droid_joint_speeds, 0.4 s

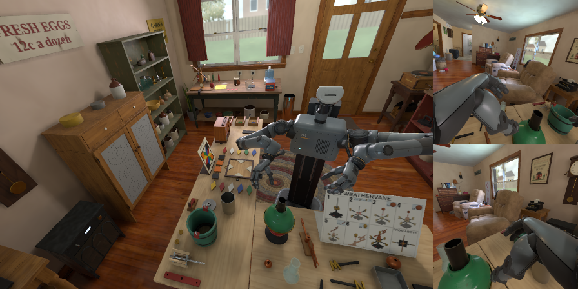R joints 25 58 -2 133 -145 86 -88, 549 -180 304, 53 40 -75, 74 -64 18, 78, tips 17 0 124, 28 94 124, 6 94 125, -13 41 67. L joints 92 99 -67 127 -105 38 -81, 524 87 418, 35 -69 -63, -94 -27 -22, 64, tips 17 -7 124, 27 -87 125, 6 -87 124, -13 -40 66. Torso joints 618. Base. Camera 1200 1 1074, -66 -46 -59, -50 86 -11

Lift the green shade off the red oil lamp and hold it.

[0.70, -0.14, -0.49, -0.20, 0.09, 0.55, 0.64, 0.19, 0.000, 0.000, 0.000, 0.000, 0.000, 0.000, 0.000, 0.000, 0.000, 0.000, 0.000, 0.000, 0.00, 0.00, 0.00, 0.01, -0.01, 0.01, 0.01, 0.33, 0.000, 0.000, 0.000, 0.000, 0.000, 0.000, 0.000, 0.000, 0.000, 0.000, 0.000, 0.000, 0.002, 0.000, 0.000, 0.000]
